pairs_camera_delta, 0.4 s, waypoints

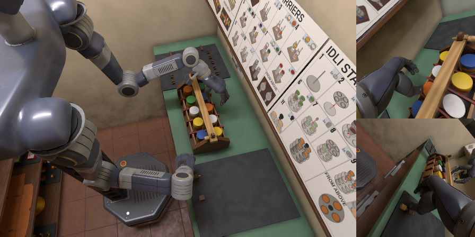R 38 214 899, 31 45 84, -22 -83 52, 16, tips 15 25 124, 15 68 125, 7 44 74, -10 40 66, -21 39 60. L 171 -81 977, 11 62 78, -91 -25 33, 40, tips 15 -19 125, 24 -75 126, 6 -74 125, -10 -40 66, -22 -39 60. Base. Camera 944, -6 -52 -85

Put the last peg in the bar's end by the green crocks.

R: position x=+7 y=+25 z=-11 rotation rx=-0.5 ry=+0.0 rz=+0.0 thumb thumb_x=+0 thumb_y=+0 thumb_z=+0 index index_x=+0 index_y=+0 index_z=+0 middle middle_x=+0 middle_y=+0 middle_z=+0 ring ring_x=+0 ring_y=+0 ring_z=-1 little little_x=+0 little_y=+0 little_z=+0 | L: position x=+0 y=+0 z=+0 grip=+1 thumb thumb_x=+0 thumb_y=+0 thumb_z=+0 index index_x=+0 index_y=+0 index_z=+0 middle middle_x=+0 middle_y=+0 middle_z=+0 ring ring_x=+0 ring_y=+0 ring_z=+0 little little_x=+0 little_y=+0 little_z=+0 | base forward=+0 left=+0 turn_left=+0.0
